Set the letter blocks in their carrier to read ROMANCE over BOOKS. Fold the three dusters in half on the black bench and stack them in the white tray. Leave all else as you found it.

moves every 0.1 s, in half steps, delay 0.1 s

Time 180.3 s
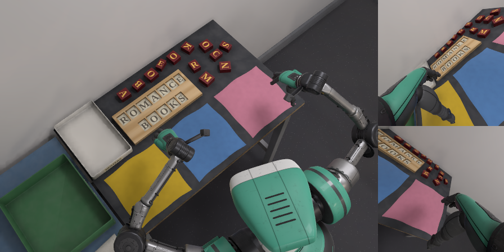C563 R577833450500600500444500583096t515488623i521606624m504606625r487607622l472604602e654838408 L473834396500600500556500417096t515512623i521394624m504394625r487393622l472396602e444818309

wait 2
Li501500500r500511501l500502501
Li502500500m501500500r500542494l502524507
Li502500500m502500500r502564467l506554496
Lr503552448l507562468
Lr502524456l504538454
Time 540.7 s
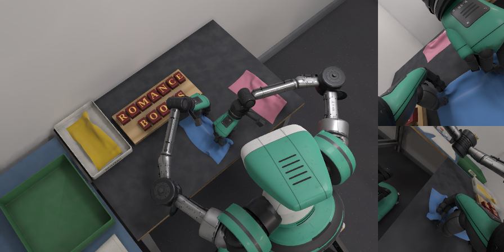C563 R524875420500600500423500436015t515532624i524567625m506558625r490541566l479539560e623828459 L500874449501600500422501437013t515473625i524446626m507443626r490460566l479461559e468841356

Rt500504500m500494500 Li500506498m499507499
Rt500504500m500494499 L500502500m499507499
Rt499504500m500499499 Lt501493499i499502500m499503499
Rt499505500 L500504500t501485497i498504499m500504497r500500498l500500498
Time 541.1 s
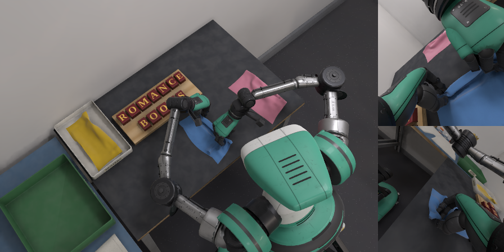C563 R524874420500600500423500436009t516536625i524566625m507553626r490541566l479539560e623828459 L500874449501600500422501437006t515473624i524453625m506450626r490460566l479461559e468841356

Rt500506499 Lt502478494i497508497m499507495r500500497
Rt500507499 Lt502477493i497510496m499508495l501500497
Rt500507499 Lm499509496r500500497
L504504502r500500497l501499498
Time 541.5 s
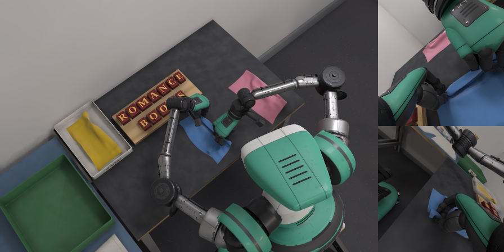C563 R524875420500600500423500436007t515539625i524567625m507555625r490541566l479539560e623828459 L500874449501600500422501437002t515469624i524453625m505452624r490460563l479461557e468841356

Rt500507499 Lt502478493l500500498
Rt500507498i499497500m499497499 L502504502m500509495r500500497l500500498
Rt501513495i499494499m499493497r500500497l500500498 Ll500500498
Rt502520491i499490497m499489495 Lr500499497l500499498
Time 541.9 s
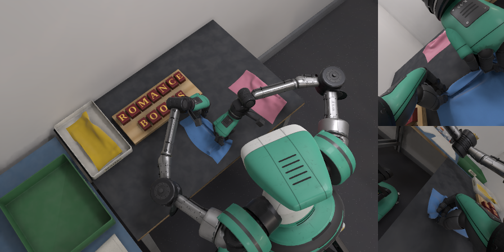C563 R524875421500600500423500436004t515542625i524567625m507555626r490541566l479539560e623828459 L500874449501600500422501437000t515469624i525454624m504453625r490460560l479461554e468841356

Rr500500497l501500497 Ll500499498
Ri499493498r500500497
Rl501500498 Lr500499498l500499499
Rr500500497l500500498 Ll500499499
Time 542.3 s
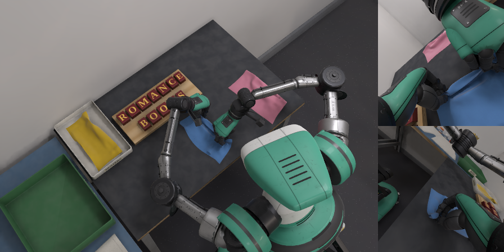C563 R524875421500600500423500436000t516544624i524561624m506555625r490541562l479540556e623828459 L500874449501600500422501437000t515469624i525454624m503454624r490459557l479460552e468841356

R500498500r500500497l500500498 L500500500r499499499
R498490498l500500498 L500492498r499498499l500499499
R496480496r500501497l500501498 L498480494500500500500
R492470495t501518492l500501498 L495470492500500502500
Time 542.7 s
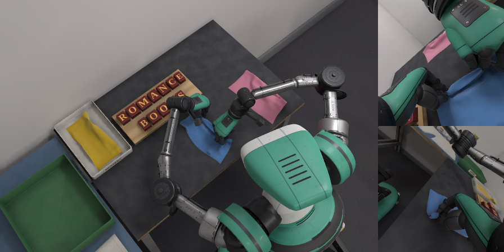C563 R524873420500600500423500436000t516544624i523561624m506555626r490540559l479540554e622827459 L500873449501600500422501437000t515467624i525454624m503455624r490458556l478458551e468841356

R489464491l500501498 L491464491
R487464489r499501499 L487464489500500504500
R487464489r499501499l500501499 L485466489
R487464489 L485464489500500504500
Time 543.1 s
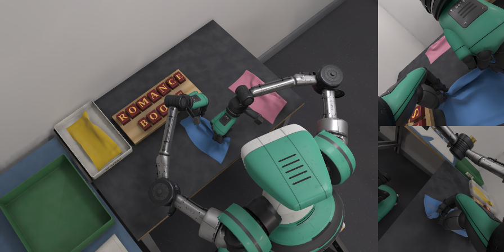C563 R522866419500600500423500436000t516544624i523561624m506555626r490542557l478541552e619825459 L498866447499600500422499437000t515466624i525454624m503455623r490457556l478458551e467838355

R485464489498500500500r500501499 L485464489502500504500
R485466487 L485466487502502504500
R485468485e482478497 L483468487500502504500
R483468485498500502500 L483468487500500504500
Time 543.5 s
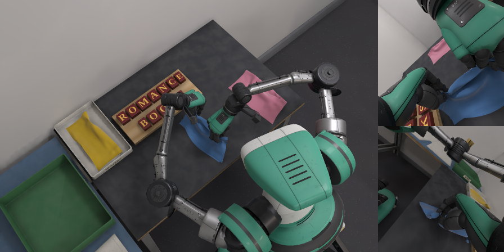C563 R518858416500600499423500436000t516544624i523561624m506555626r490542556l478542551e615822459 L494858445496600501422498438000t515466624i525454624m503455623r490457556l478458551e466835353

R483468485 L481468485500500504500
R483468485498500502500 L481468485502500506500
R483468485498500502500 L483468487502500506500
R485466485498500502500 L483468487500500504500e495478490
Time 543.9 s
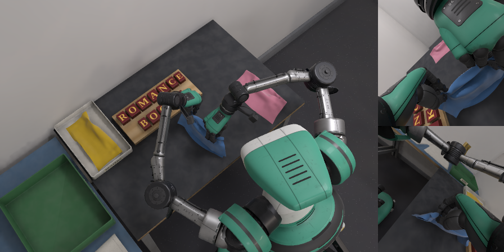C563 R514852413499600498423498436000t516544624i523561624m506555626r490543556l478542551e611818458 L490851442492600503422496437000t515466624i525454624m503455623r490457556l478458551e465831351

R485464489498500502500 L485464489502500504500
R487464491498500502500 L487464491502500506500
R491466493498500502500 L489466493502500506500
R493470492498500502500 L490470495502500504500
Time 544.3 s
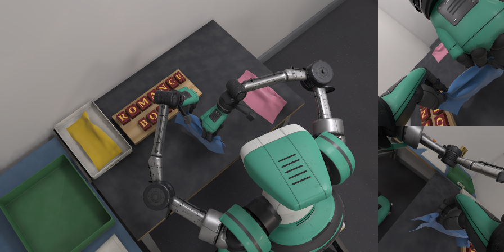C563 R511844411497600497423496436000t516544624i523561624m506555626r490543556l478542551e607816458 L487844440489599504422494437000t515466624i525454624m503456623r490457556l478458551e464827349

R494476494 L492476497
R494482496 L496482496502502502500
R498488498 L498488498
R500494498e500492498 L498492498500500502500
